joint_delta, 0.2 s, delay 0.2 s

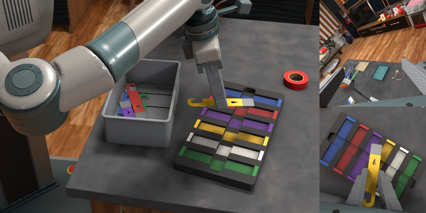R joints 80 -17 -75 82 -113 95 42, 511 298 102, 16 21 -97, 78 -62 -1, 23. L joints 35 85 22 141 -103 85 22, 473 441 449, 94 1 -34, -15 -89 -43, 128. Torso joints 609. Camera 1078 -298 738, -62 47 -63, 62 79 -1

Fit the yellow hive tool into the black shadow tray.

R470471468432435491654477
